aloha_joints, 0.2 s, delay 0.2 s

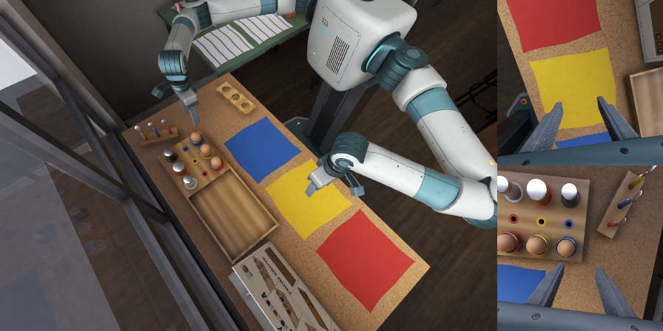R joints 84 26 -76 87 83 -100 56, 669 -127 144, 1 0 -100, 7 -100 0, 60. L joints 92 74 -83 130 -84 95 -33, 436 379 165, 0 -1 -100, 100 1 0, 66. Torso joints 665. Base. Camera 767 482 892, -22 -37 -91, -86 52 -1
[1.600, 1.289, -1.456, 2.272, -1.471, 1.666, -0.575, 0.52, 1.467, 0.451, -1.332, 1.516, 1.455, -1.753, 0.970, 0.47, 0.665, 0.000, 0.000, 0.000]

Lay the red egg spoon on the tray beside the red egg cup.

[1.598, 1.289, -1.457, 2.272, -1.474, 1.664, -0.576, 0.52, 1.457, 0.556, -1.310, 1.547, 1.461, -1.768, 1.150, 0.47, 0.666, 0.000, 0.000, 0.000]
